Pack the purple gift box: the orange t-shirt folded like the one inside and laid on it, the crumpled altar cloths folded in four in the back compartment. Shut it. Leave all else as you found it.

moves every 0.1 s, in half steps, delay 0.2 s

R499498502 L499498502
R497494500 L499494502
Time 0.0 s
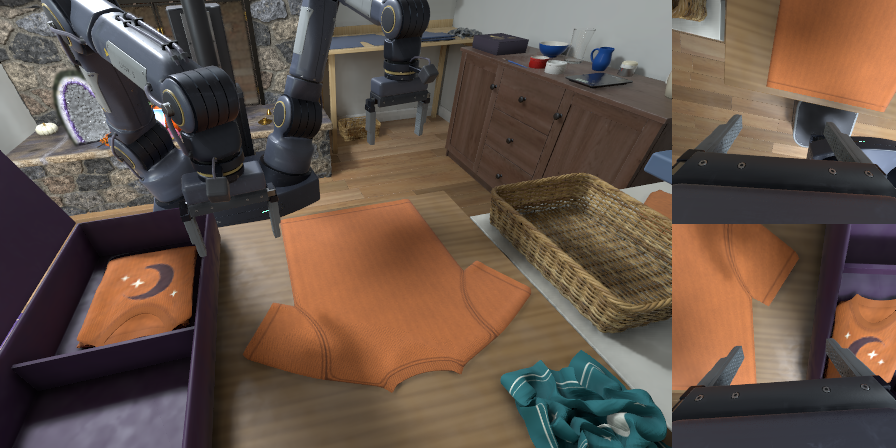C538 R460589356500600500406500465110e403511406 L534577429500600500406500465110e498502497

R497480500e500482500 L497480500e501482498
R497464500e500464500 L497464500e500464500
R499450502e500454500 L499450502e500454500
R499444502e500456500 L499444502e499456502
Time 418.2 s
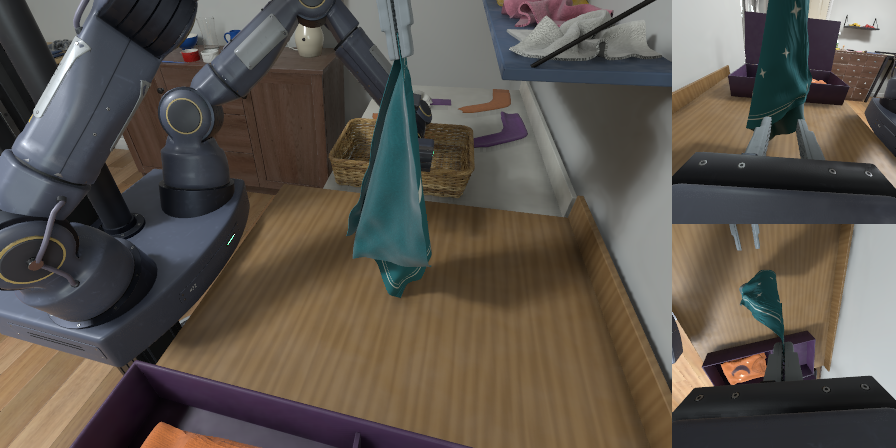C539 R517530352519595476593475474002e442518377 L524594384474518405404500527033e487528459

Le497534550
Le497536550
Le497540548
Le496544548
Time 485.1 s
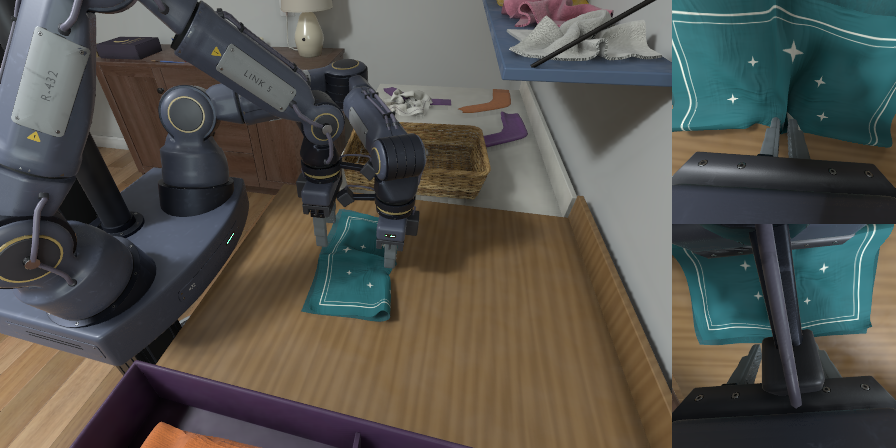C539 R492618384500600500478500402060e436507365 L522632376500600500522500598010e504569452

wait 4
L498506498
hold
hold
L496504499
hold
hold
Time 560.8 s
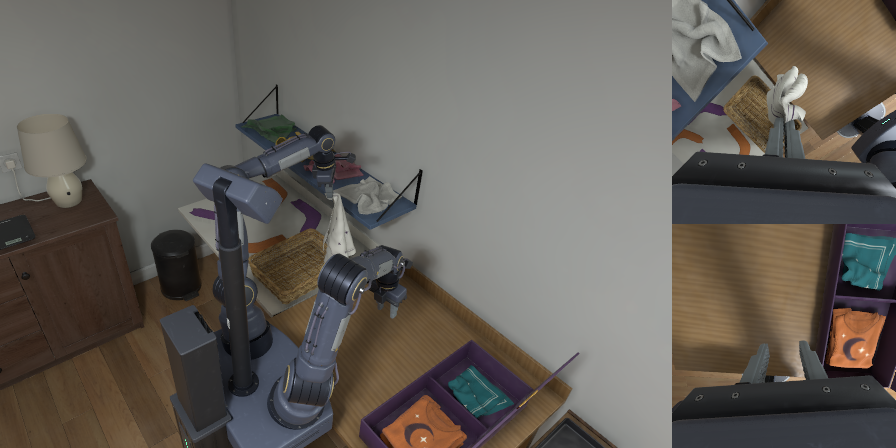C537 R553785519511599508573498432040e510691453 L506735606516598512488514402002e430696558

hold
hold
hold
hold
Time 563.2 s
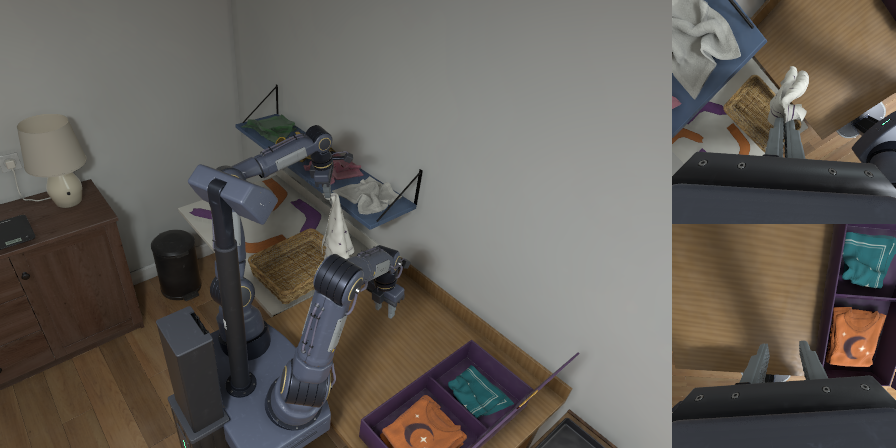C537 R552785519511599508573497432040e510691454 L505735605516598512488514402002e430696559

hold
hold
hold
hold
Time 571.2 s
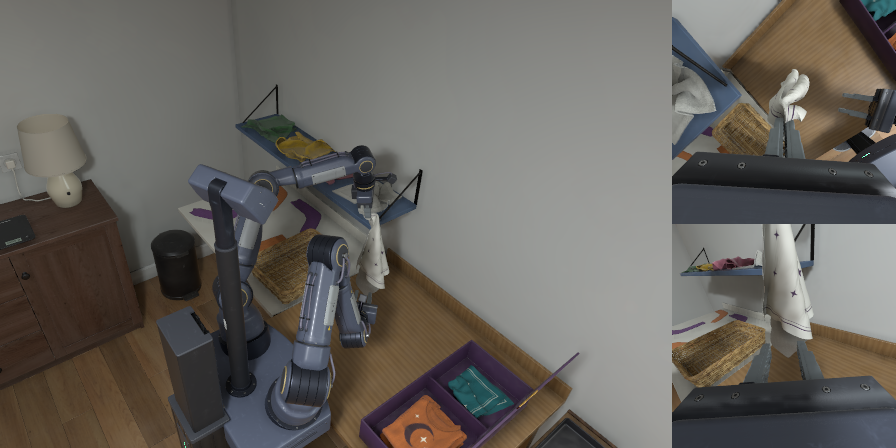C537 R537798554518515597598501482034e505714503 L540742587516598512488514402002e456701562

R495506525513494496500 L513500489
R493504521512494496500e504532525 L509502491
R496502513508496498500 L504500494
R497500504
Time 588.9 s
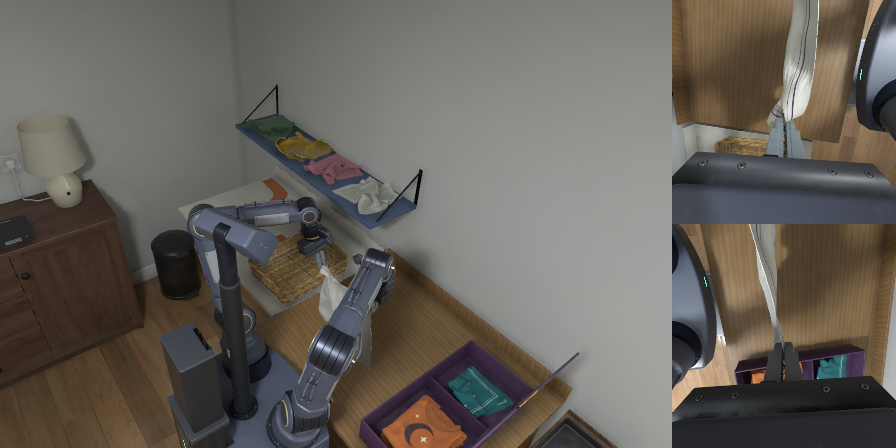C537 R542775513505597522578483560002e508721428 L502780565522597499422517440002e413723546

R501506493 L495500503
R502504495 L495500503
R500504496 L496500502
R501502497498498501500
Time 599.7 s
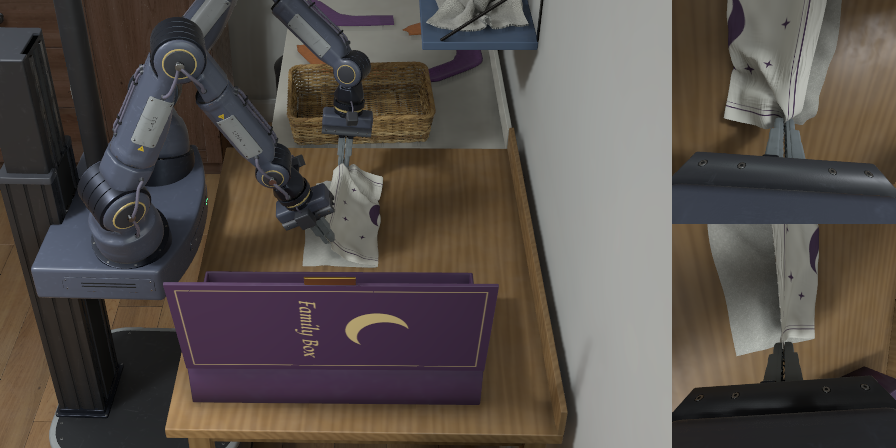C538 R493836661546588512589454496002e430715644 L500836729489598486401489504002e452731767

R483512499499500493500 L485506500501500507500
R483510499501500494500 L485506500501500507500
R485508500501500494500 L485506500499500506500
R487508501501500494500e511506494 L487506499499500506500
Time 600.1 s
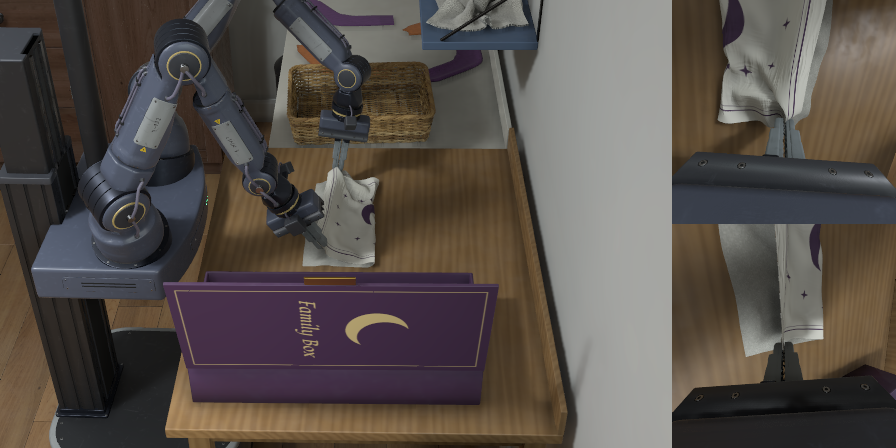C538 R490839661550586512586450496002e432716644 L497838729483598487401483504002e453732766

R488506501499500493500e511506496 L489504500500500504500
R489504500e510504498 L491502500500500504500
R494502499e507502499 L494500499e506506507
R498500499501500498500e504502500
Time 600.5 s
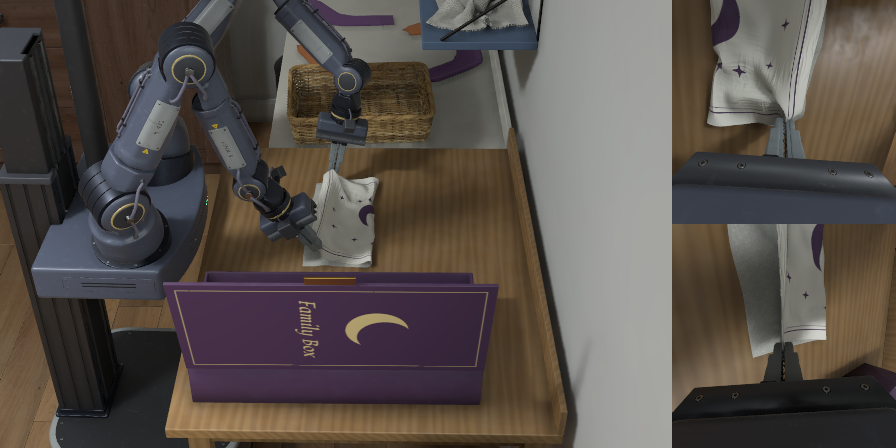C538 R487840661554583512584446497002e434717643 L495839729479597487402480504002e454733767

hold
hold
hold
R496500500 L497502501
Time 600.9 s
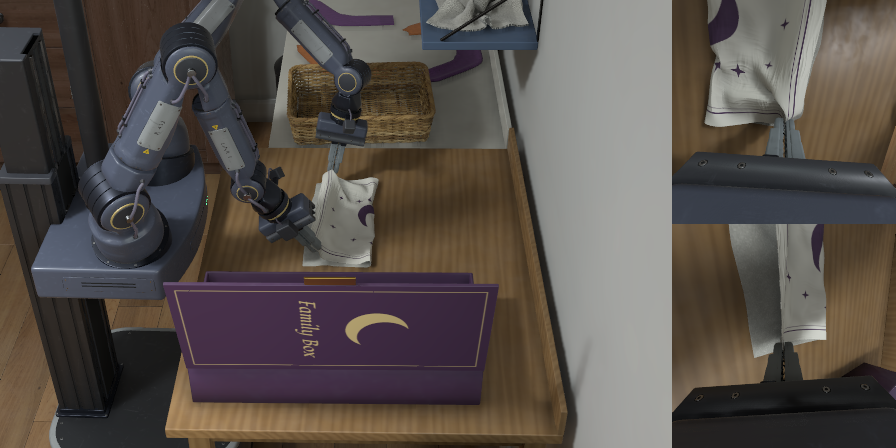C538 R487841661554583512584446496002e434717643 L495840729479597486402479504002e454733767

R494504499 L496506500
R492506499 L493508501
R490508498 L493510501
R491508500 L493512501
R491510500 L495512502501500498500
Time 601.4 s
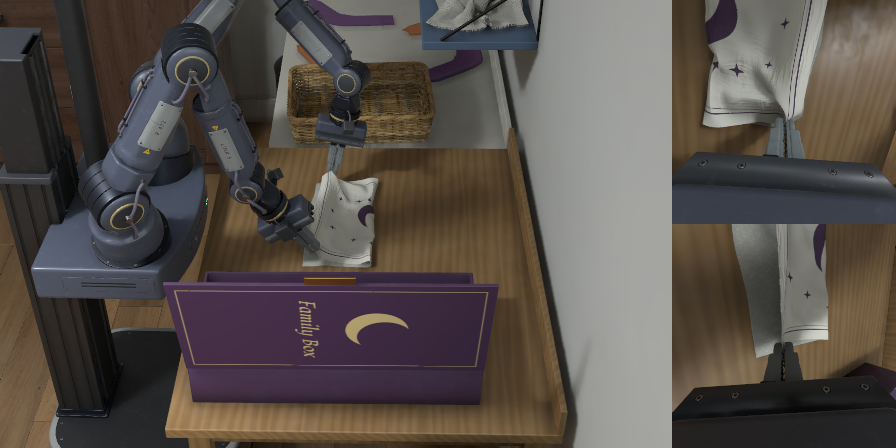C538 R486842661554583512584446496002e436718643 L494841730479597486402479504002e455734768

R491510500 L496514500502500496500
R492510499 L497514501501500494500
R494510499498498499500 L498512499501500494500
R496510500 L498512499501500494500
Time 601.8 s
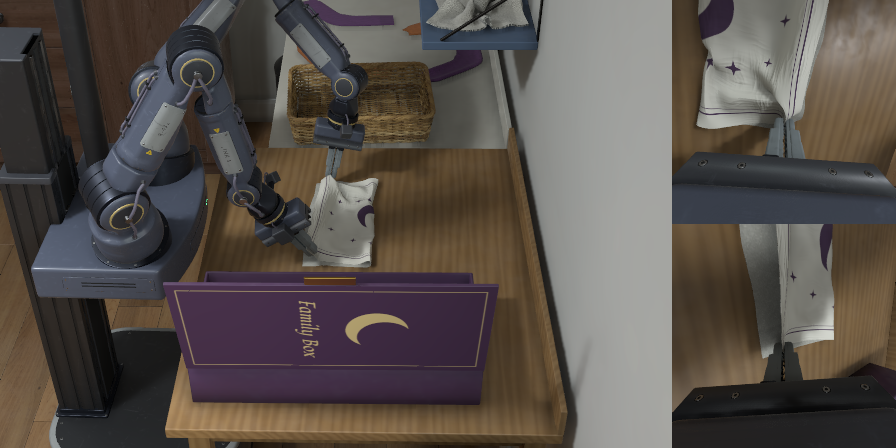C538 R485844662554583512584446496002e438719644 L494844730481597487402481504002e455734767

R496510500500500500500 L498510499501500494500
R496508498 L500508500500500496500
hold
hold
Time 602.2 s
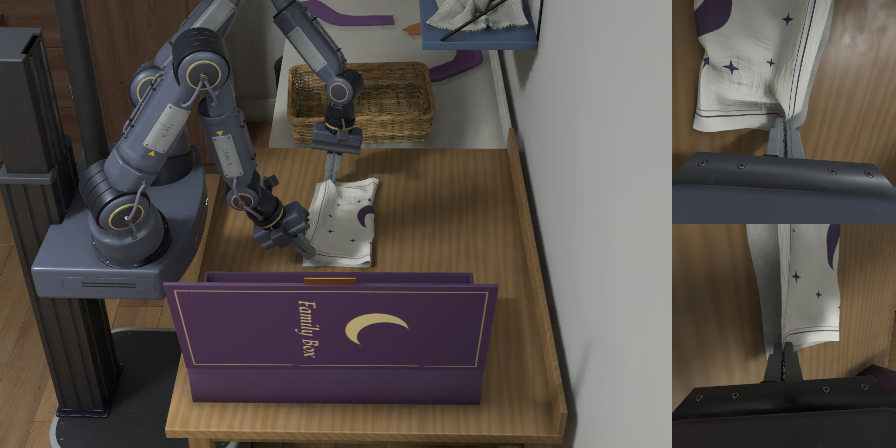C538 R484846662554583512584446497002e440721645 L494847730485598487401485504002e455734767

hold
R500496500500500500510 L494500499500500500510
R503496499 L489500500500500500512
R505494498 L487498501
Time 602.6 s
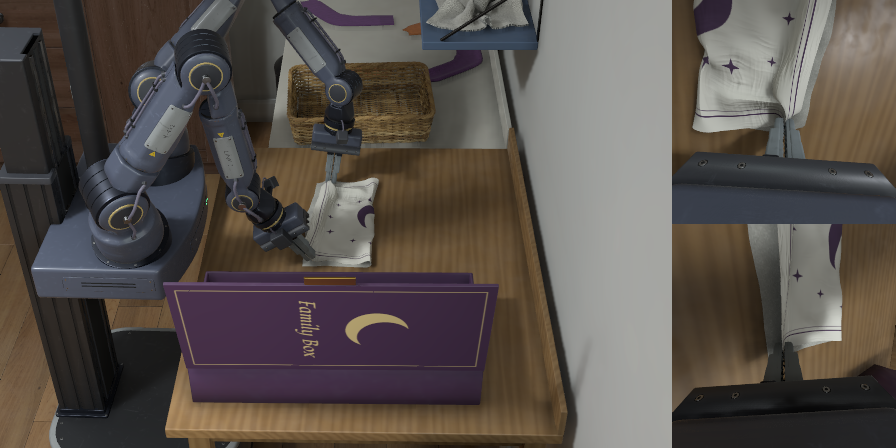C538 R484846662554583512584446497002e440721645 L493847730485598487401486504002e455734767

R505494498500500500515 L488498501501500498519
R504494500 L489498500
R504496500501500498506 L487498499500500500507
R504496500 L489498500
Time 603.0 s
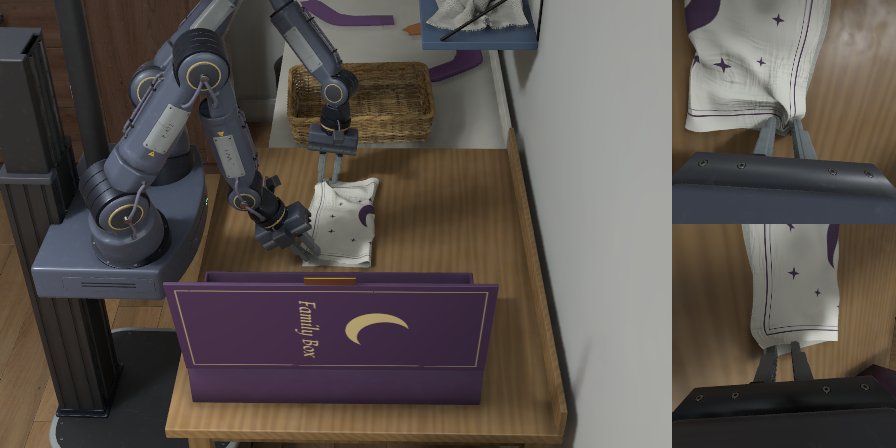C538 R485846661554583512584446497018e439720644 L491847730486598487401486504021e454733768

R504496500 L489498500
hold
hold
R498498499
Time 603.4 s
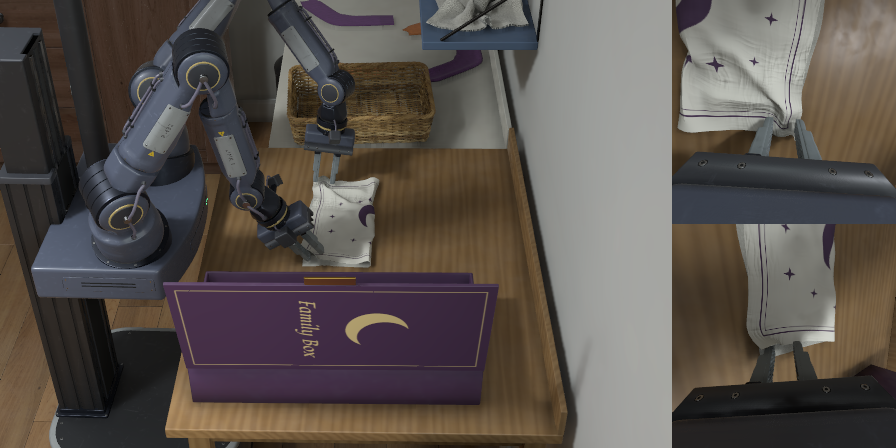C538 R486845661555583512584445497024e439720644 L489847730486598487401486503028e453732768

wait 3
R496498500 L496498498
R494496499 L496496498
R491494500 L496492500
R489494500 L496490500
R489492500 L496492500
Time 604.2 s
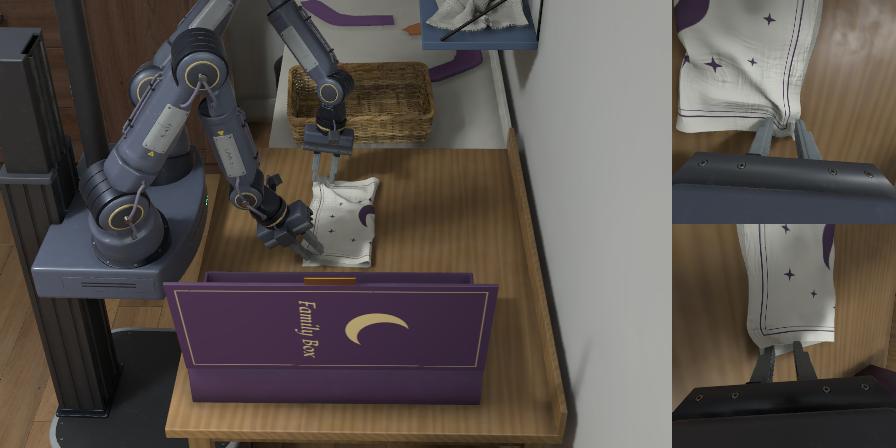C538 R486845661555583512584445497024e438720644 L489847730486598487401486504028e453732768

R489492500 L498492499
R489492500 L498490499
R489492500 L498488499
R489490500 L498488499
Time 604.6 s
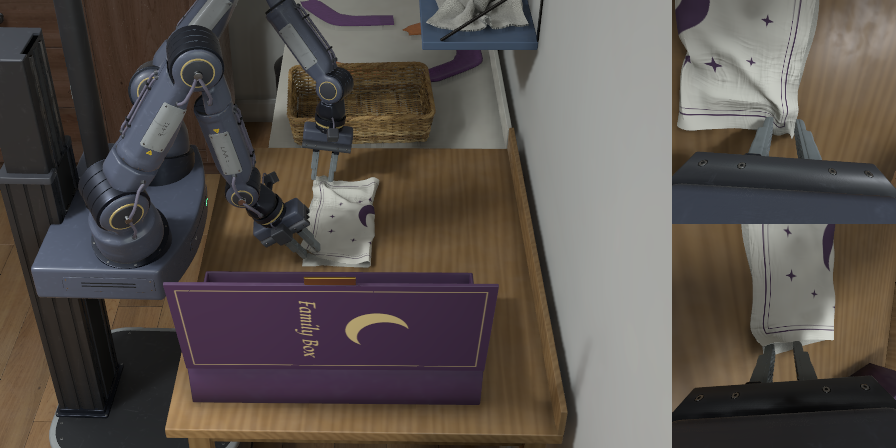C538 R484843662555583512584445497024e436718644 L489845730485598487401486504028e452731768

R489490500 L498488499
R489490500 L498486499500502500500
R489488500499500502500 L498486499
R490486498502504505500 L498484499499506497500
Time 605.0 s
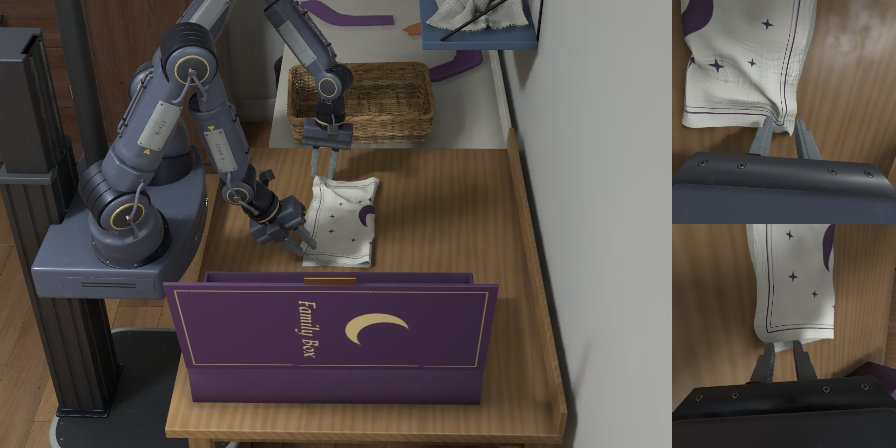C538 R482841662555583512584445497024e434717644 L489843730486598487401486504028e450730768

R490484498505508509503 L501482498500512496503
R490484498504508511500 L503480497501516494500
R490482498504508511504 L505478493501516494504
R492482499506510511500 L505476493500516496500
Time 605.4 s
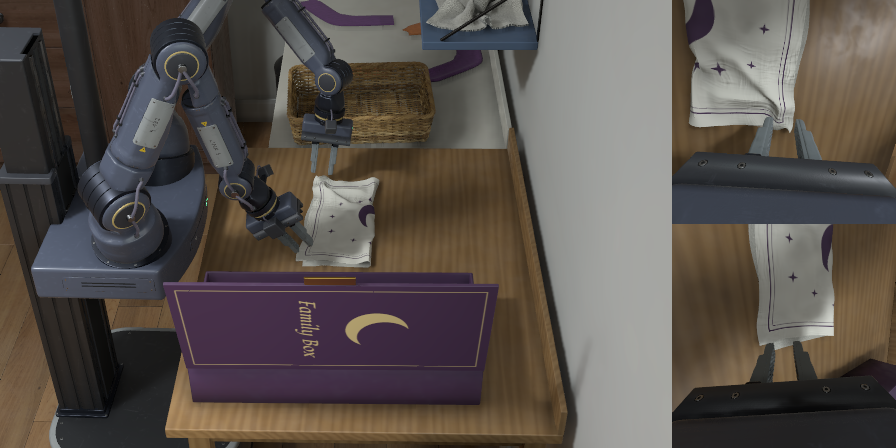C538 R480839661551585512586449493024e428714643 L489840730487598488401488510030e448728769

R493482497505510513505 L508476492500516496500
R493482497505510513500 L510480493501516494500
R492480499506510511503 L510482491501516494504
R492482499508514512500 L511484490501520494500
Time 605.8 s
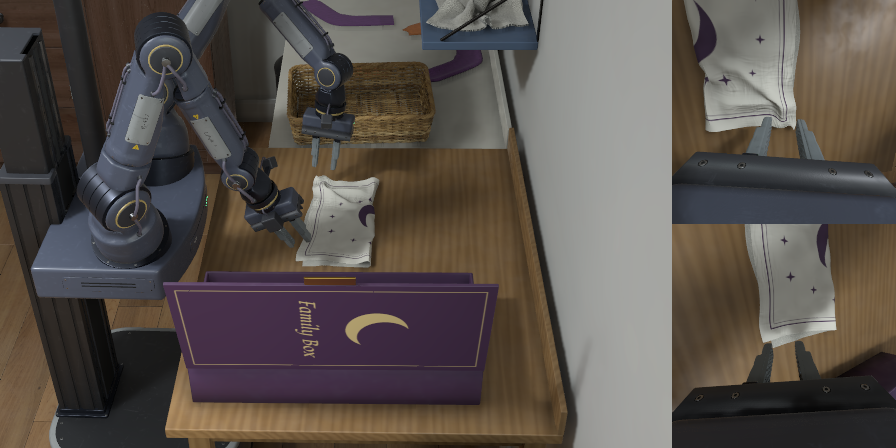C538 R479835661544589512589457485029e422711644 L491835728489599489403492521032e447727768

R494484499507520514504 L513486486500526496500
R494486499507528514500 L514488482500530496500
R493486501509532515503 L516490479501534494505
R493486501511534516500 L518490473501534494500
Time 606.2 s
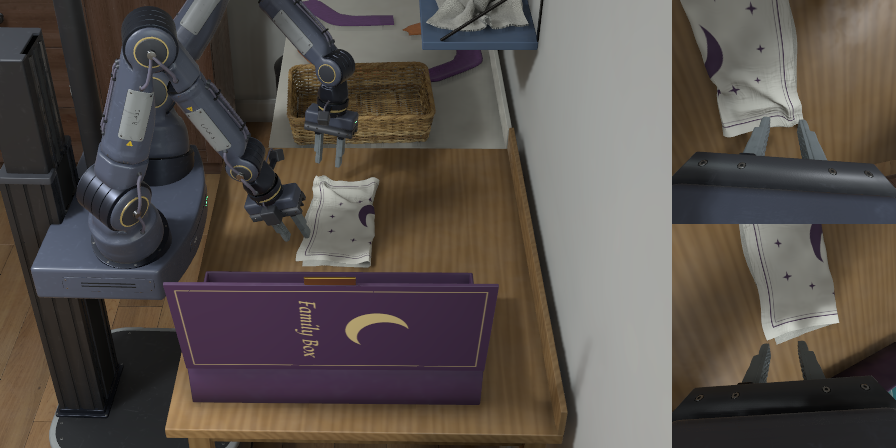C538 R477832661537592512590467472036e417709648 L494832726491599491407495537036e447727768

R494486499511534516504 L520490469502536495500
R494486499509534515500e488502538 L521492468502536495500
R496486500509534515504e489504539 L522492466501534494505
R495488502509532515500 L522492464500534496500
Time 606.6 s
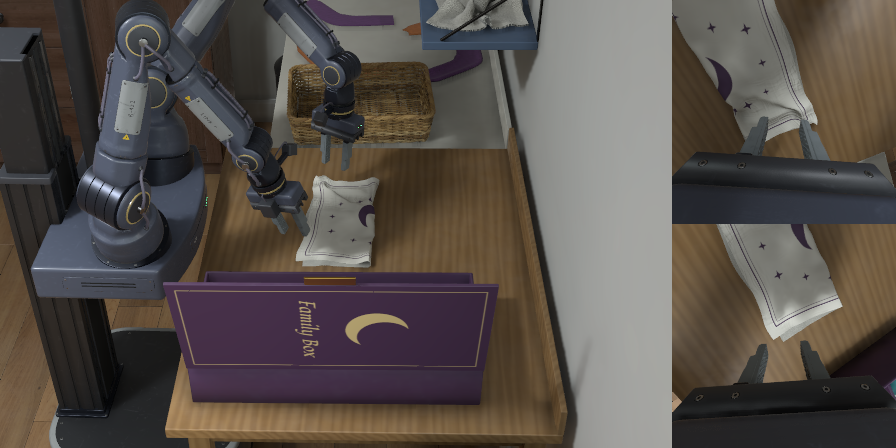C538 R476829661529595510583480449043e413709655 L498830721493600494420498560041e451729765

R495490502509532515503 L522494466502534496500
R494492499509534515500 L520496465502534495500
R495494502510532513500 L517496470501532494500
R495496502506530511500 L514498473500530496500
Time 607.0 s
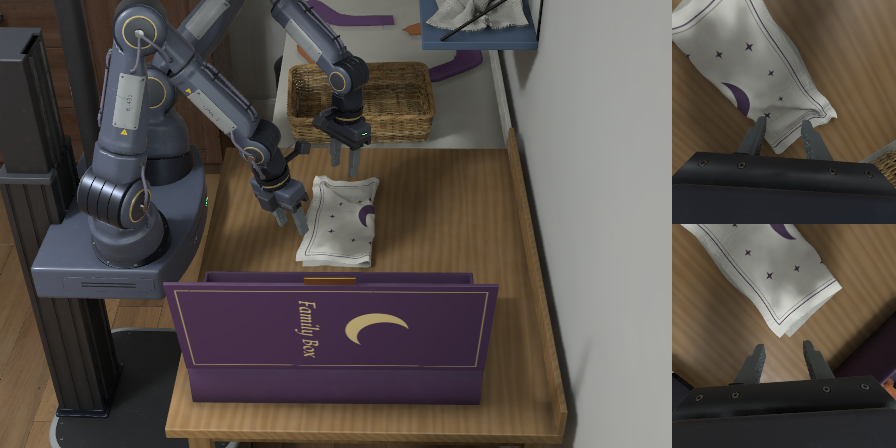C538 R476827661521597510570492429050e412710661 L503829713495600496437500578046e456732761

R495496502502530510503 L514500473501528498500
R494496504501530507500 L514504473501526498500
R494496504502528505500 L511504474501526498500
R496496505502528505500e496510533 L510506476502524496500
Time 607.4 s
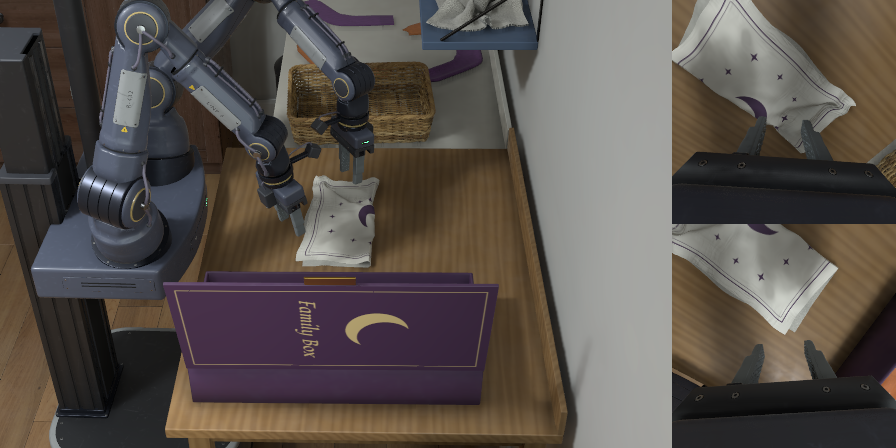C538 R475826662516598510552500415053e412712666 L506829707496600497455501589046e459735758

R495498507501528507503 L510506476502522496500
R495498507501526507500 L510508478499524497500
R495498507502524505500 L509508480499522497500
R495498507502524505500 L509510480501522498500
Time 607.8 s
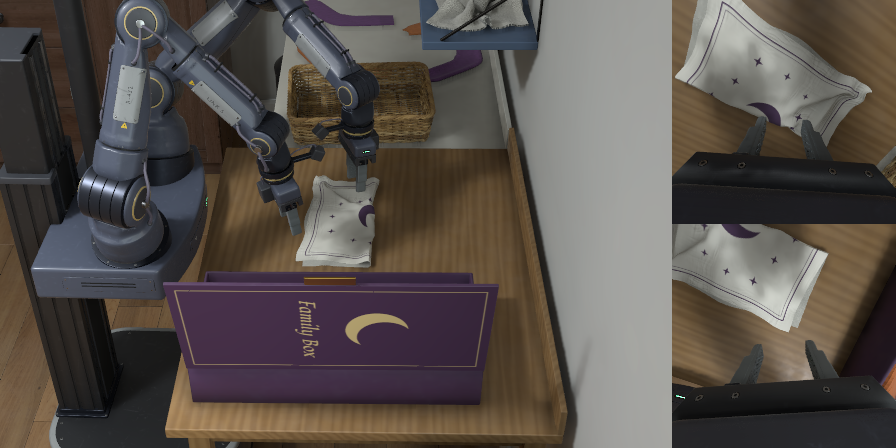C538 R474826663513599508533503406056e411714672 L509831702498600499472501596046e462738755

R495498507502524505500 L509510480501520498500
R497498507502522505500 L506512481501520498500
R497498507500520504503 L505510483501518498500
R495498507500520504500 L505510483501518498500
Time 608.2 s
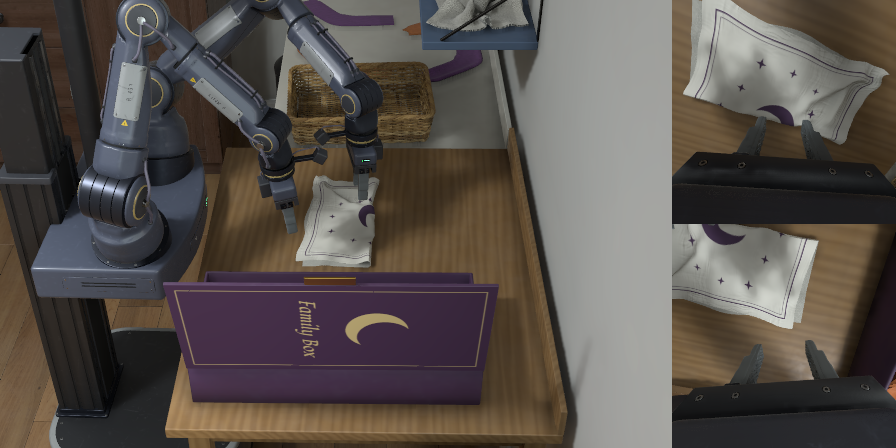C538 R473825665511599507516506401056e411715676 L511833698499600499487501599046e465741752

R495498507500518504504 L505508485501516498500
R498498505502516505500 L504508486501514498500
R498498505503514503500 L503508488501512498500
R497500501502510501500
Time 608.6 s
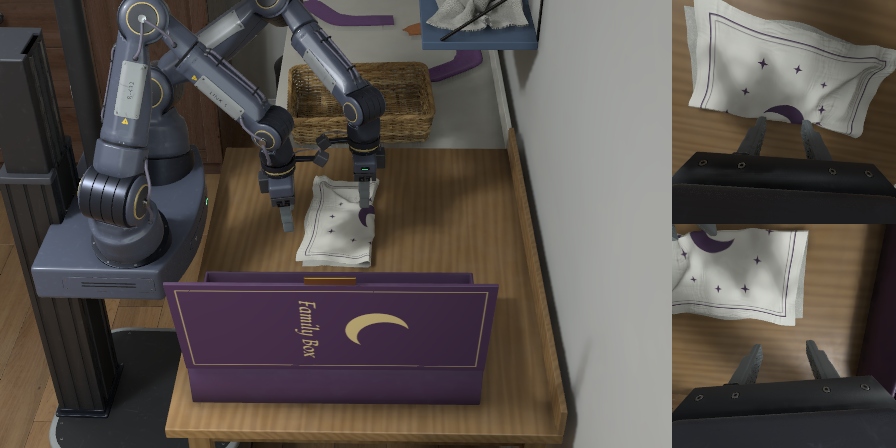C538 R473825666508599506503506400060e410717680 L512835695500600500500500600046e467744749

R496500500500504500500e500506511 L499500497
hold
hold
hold
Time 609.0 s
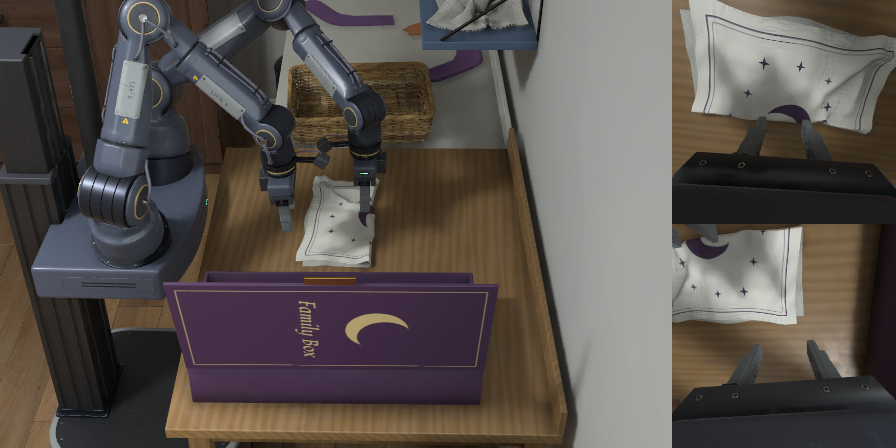C538 R473825667507600507497507400060e410718681 L513836694500600500504500600046e468744749

hold
R498498499 L498504499500502500500
L500510500500502500503
L500518500500502500500
L500520500500502500500
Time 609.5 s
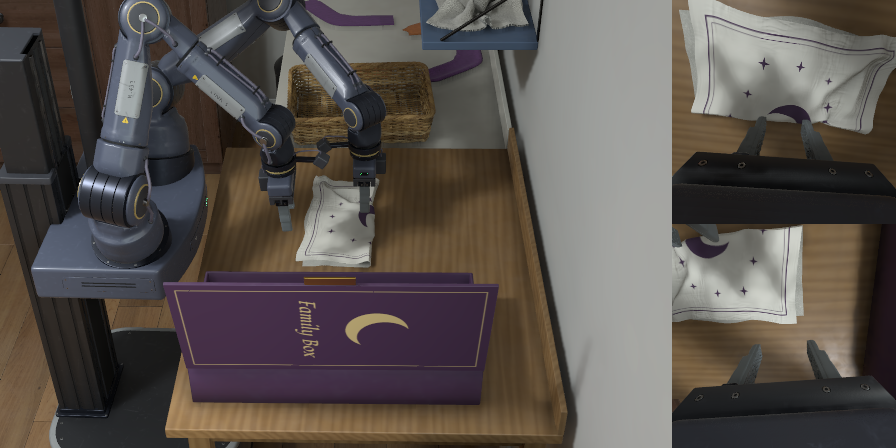C538 R473825667507600507497507400060e410718681 L513837694500600500505500600046e468745749

L498520499
L500522500500502500500
L499524502500504500500
L499524502500504500500
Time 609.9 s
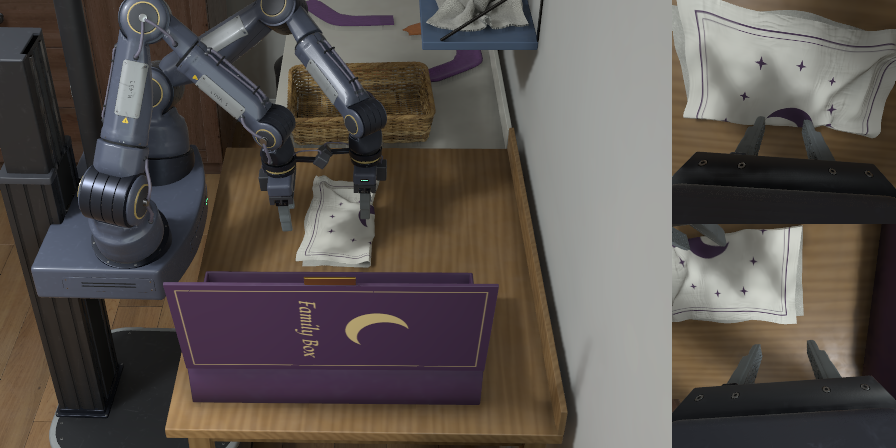C538 R473825667507600507497507400060e410718681 L513842694500600500506500600049e470747748

L500520500
L500520500500502500500
L500518500500502500500
L500514500500502500500
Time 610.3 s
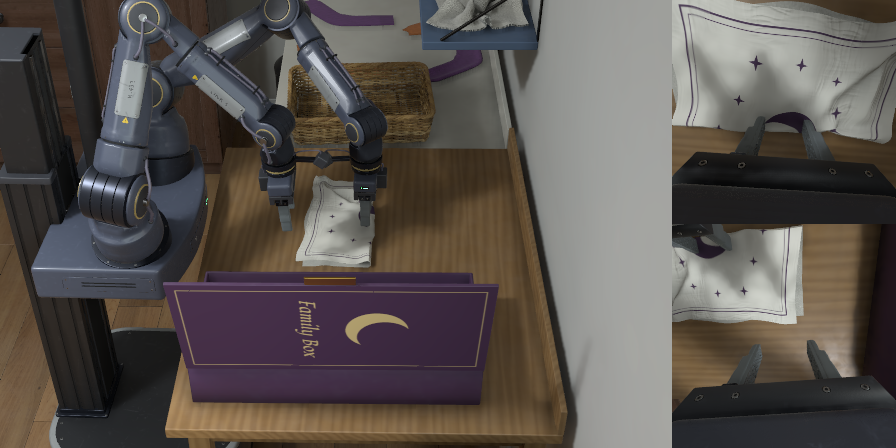C538 R473825667507600507497507400060e410718681 L513847694500600500508500600049e471750748

hold
hold
hold
hold
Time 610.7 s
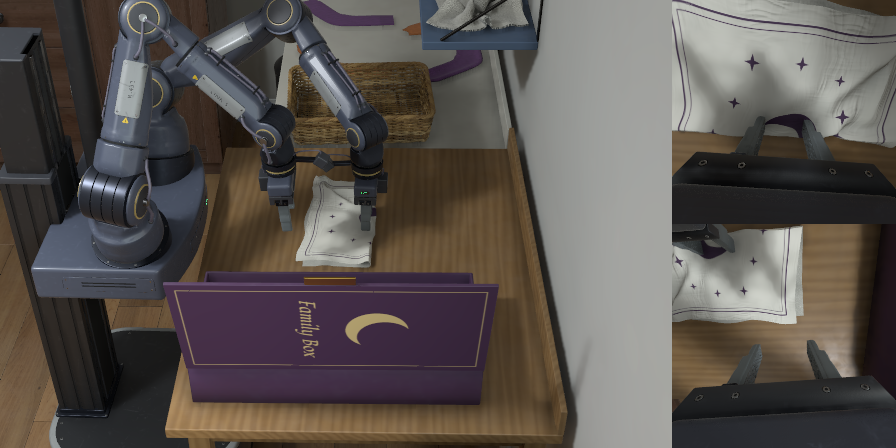C538 R473825667507600507497507400060e410718681 L514849694500600500509500600049e472751747

L498502499
L498504499
L498506499
L498504499500500500493
L498506499
hold
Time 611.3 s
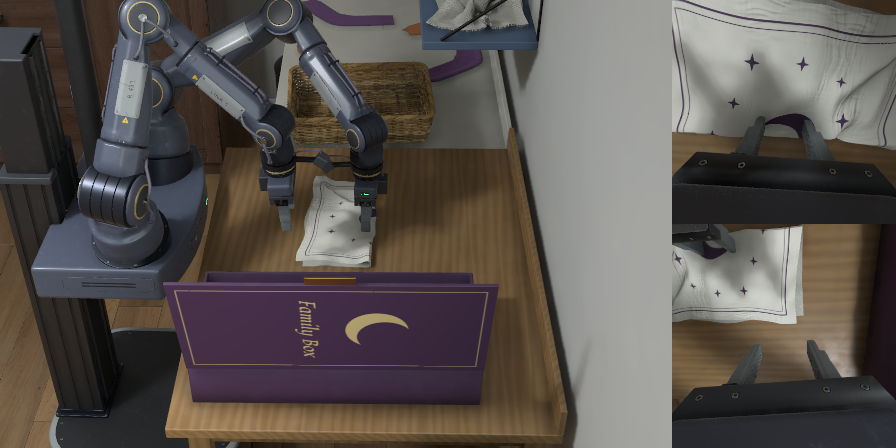C538 R473825667507600507497507400060e410718681 L514850694500600500509500600049e472751747

L498504499500500500504
hold
hold
L496504500500502500493
hold
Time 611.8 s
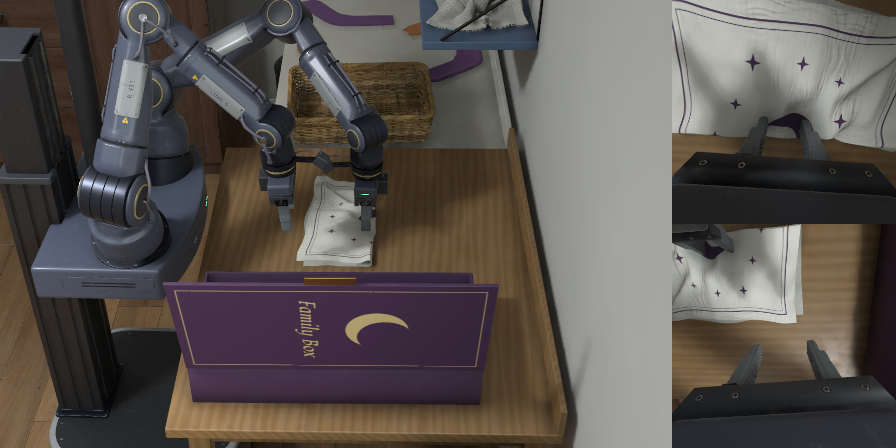C538 R473825667507600507497507400060e410718681 L514850694500600500509500600042e472751747

L497504501500500500500
hold
hold
hold
hold
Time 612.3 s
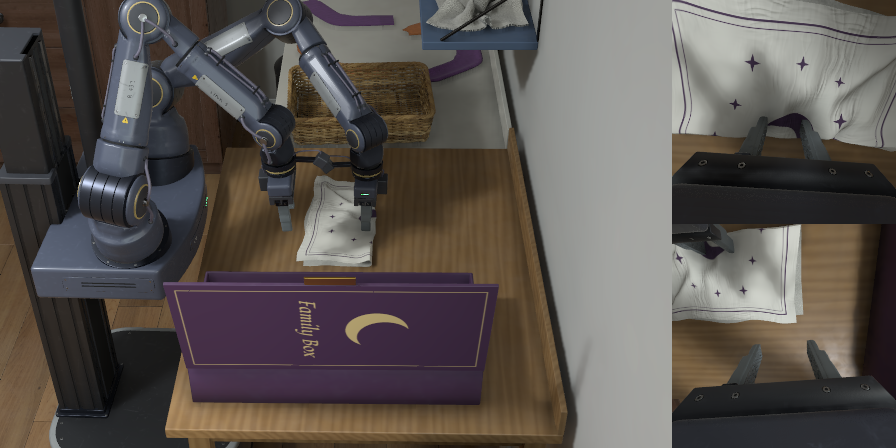C538 R473825667507600507497507400060e410718681 L514850694500600500509500600040e472751747

hold
L496506498500500500493
hold
L496504498
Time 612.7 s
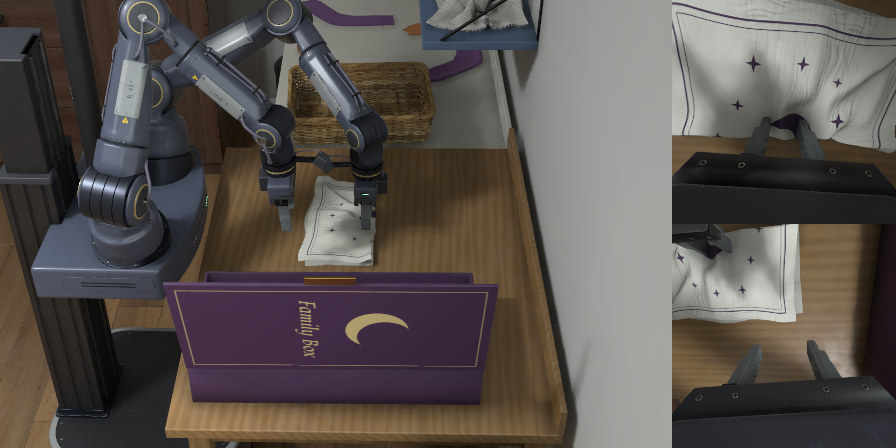C538 R473825667507600507497507400060e410718681 L514850694500600500509500600029e472751747

hold
L497504501500500500492
hold
hold
hold
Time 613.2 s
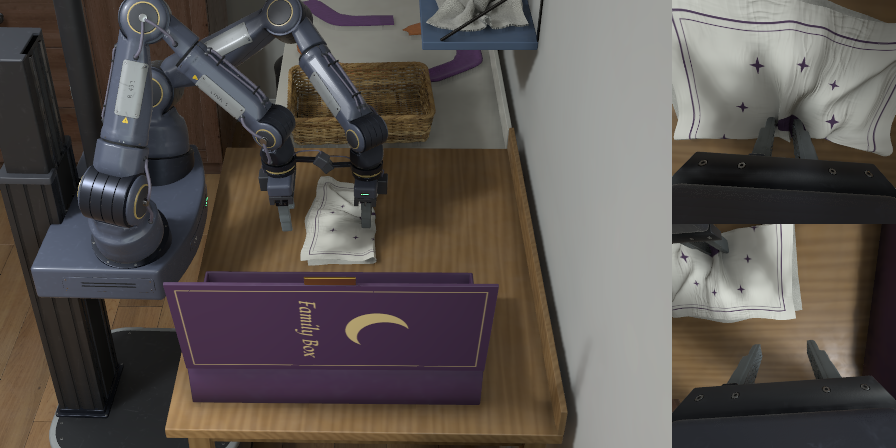C538 R473825667507600507497507400060e410718681 L514850694500600500509500600021e472751747

L496506500500500500493
hold
L497504501499500502494
hold
hold
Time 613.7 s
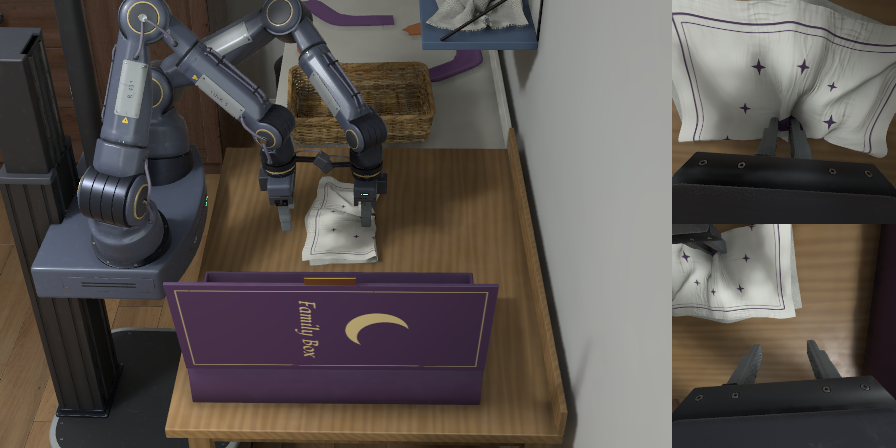C538 R473825667507600507497507400060e410718681 L514850694500600500509500600010e472751747

hold
L498506499500500500495
hold
L496504498
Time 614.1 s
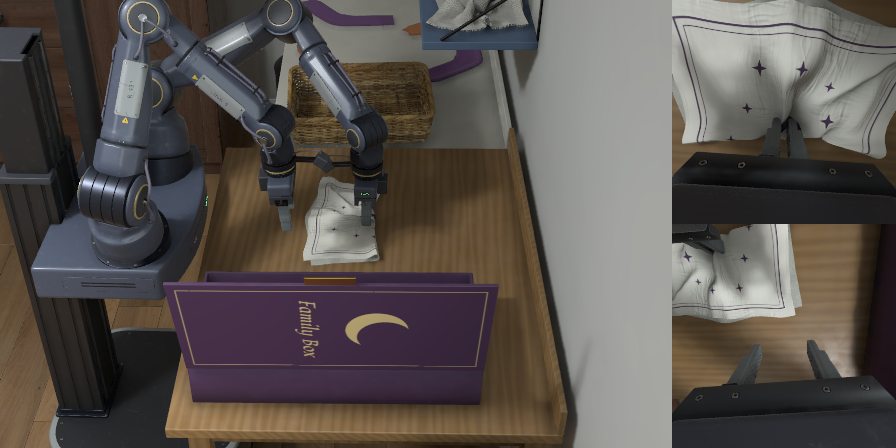C538 R473825667507600507497507400060e410718681 L514850694500600500509500600003e472751747

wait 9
R502500510
R506500522497500501500 L496500500
R509502530 L496498500
R509502534497502501500 L498494499
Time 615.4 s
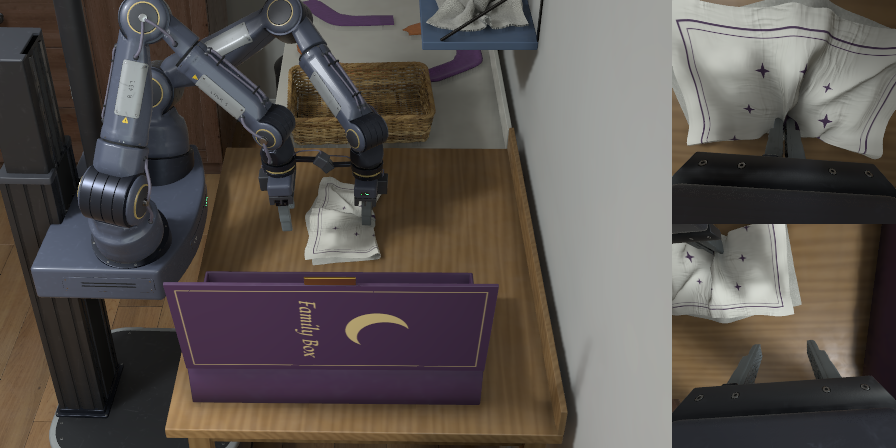C538 R473825668507600507497507400060e410719683 L514850694500600500509500600003e472751747

R510504537499504502500 L498492499
R511508540498502504500 L498490499
R514512539497502503500 L498488499
R514512539 L498488499501500498500
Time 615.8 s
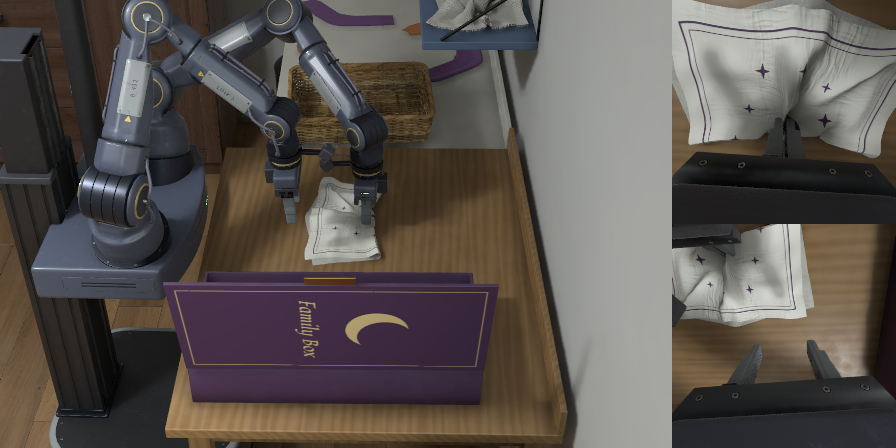C538 R476826675506600505495505400060e411722688 L514849694499600500509501600003e472751748

R515514541497502501500e509530534 L498488499
R514514539497502501500 L498488499
R514518539498502504500 L498488499
R513520536498502504500 L498488499
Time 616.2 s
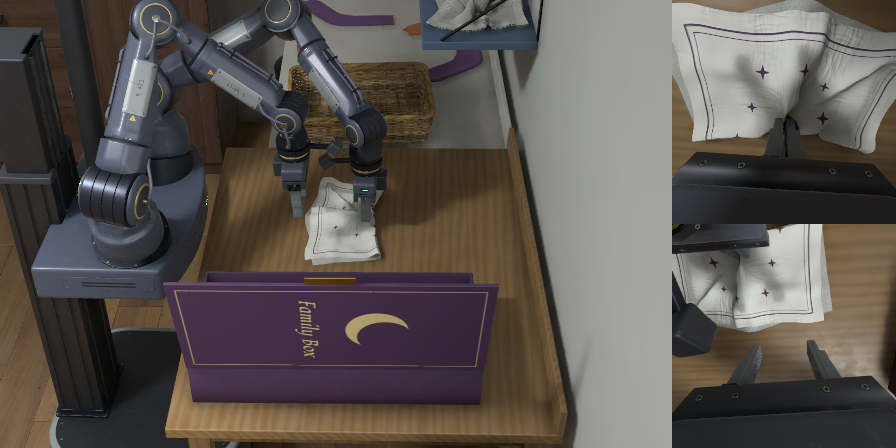C538 R479829684504600502494502400060e412728695 L513847694500600500509500600003e471749748

R514522532 L498490499
R511524531499502502500 L498490499
R510526526499502502500 L498490499
R509526524499502502500 L498490499
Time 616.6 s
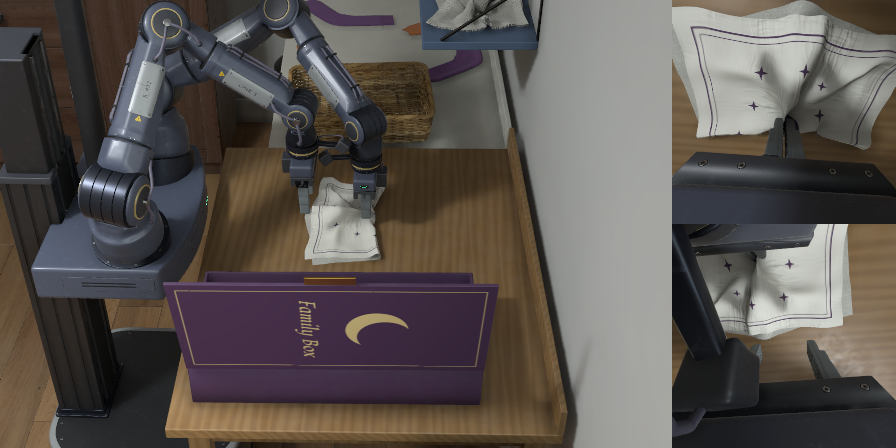C538 R482834691502600501493501400060e416733699 L513845694500600500509500600003e470748748

R509522519 L498492499
R507520514 L498492499
R503512508500500500500
hold
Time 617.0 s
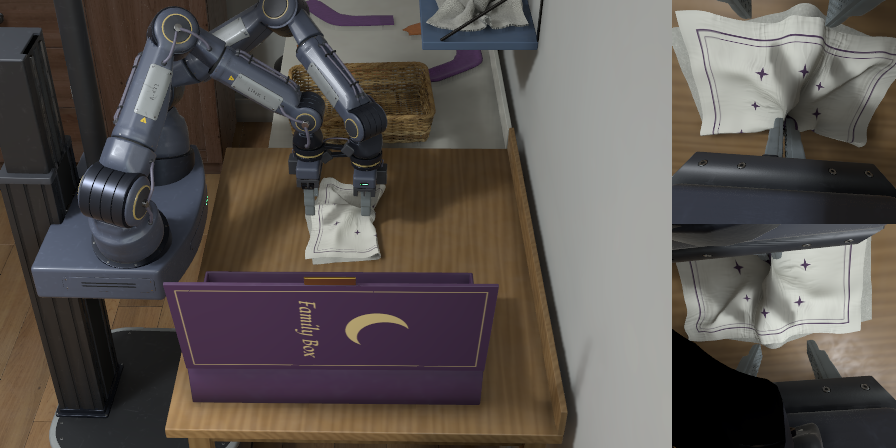C538 R484839696500600500491500400060e419737702 L513843694500600500509500600003e470748748

hold
hold
R501502498 L498500499502500501500
R501506498 L498500499501502503500
R503512499e510514507 L498498499500502504500
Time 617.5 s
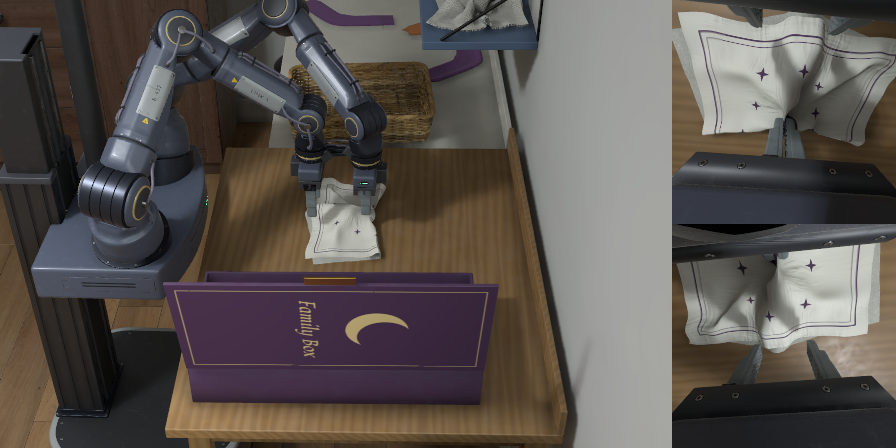C538 R485840697500600500491500400060e420738702 L513843694500600500509500600003e470748748

R502514501502502501500 L498498499500500504500
R504514502 L498498499500500504500
R504514500 L498498499500500504500
R504516500 L498498499499502506500
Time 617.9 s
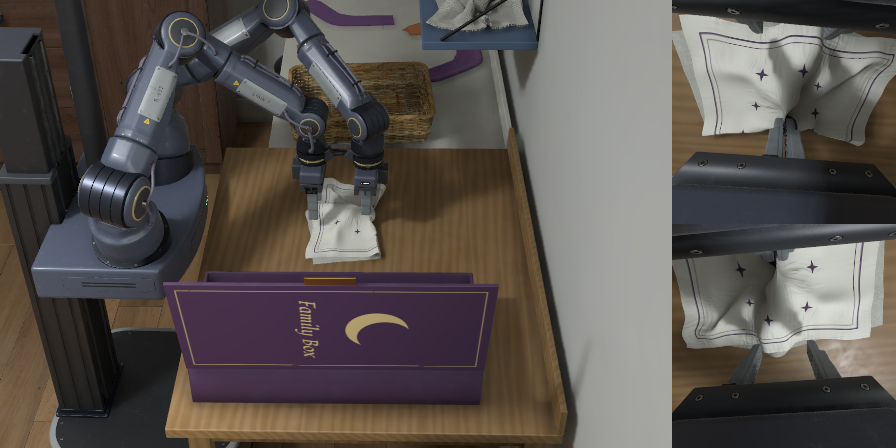C538 R486843697500600500490500400060e421740703 L513843694497600500510500600003e471749748

R502516501 L498500499499502506500
R504514502500502500500 L498500499500500504500
R504514502 L498498499500500504500
R503512499
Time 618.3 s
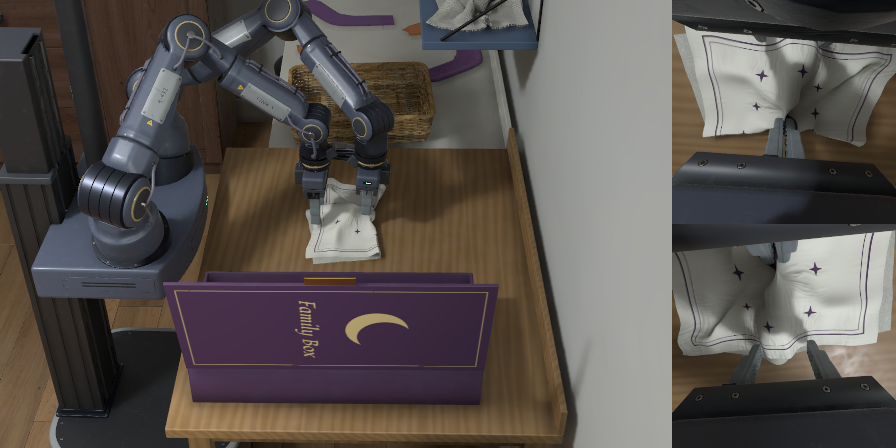C538 R487846697500600500490500400060e424742703 L514843694493600500511501599003e472751748

R501510498 L498498499501500503500
hold
hold
R498498499
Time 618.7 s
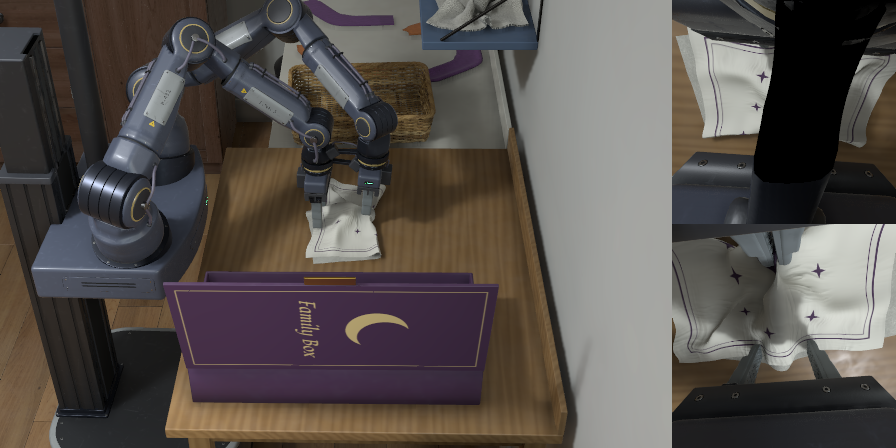C538 R488849698500600500489500401060e425744704 L514843694491600500511501599003e472751747

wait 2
R498502499
R498504499
R498506499
R498506499500500500493
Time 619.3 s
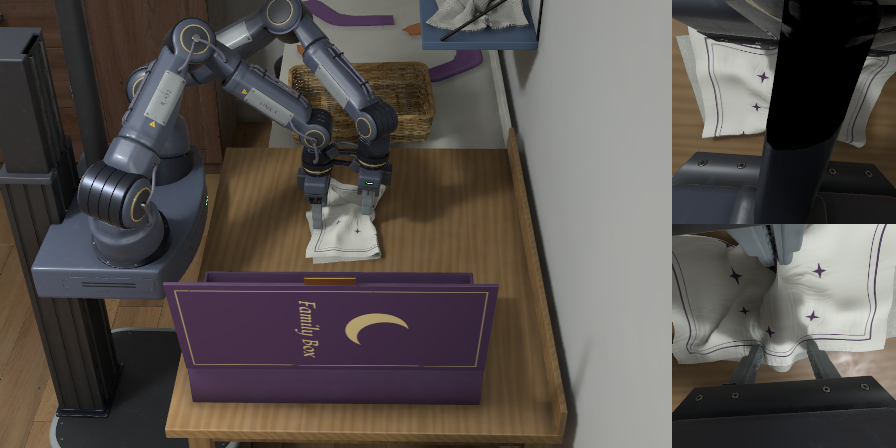C538 R488849698500600500489500401060e425744704 L513843694491600500511501599003e472751747

R498506499
R498508499
R498506499500500500504
hold
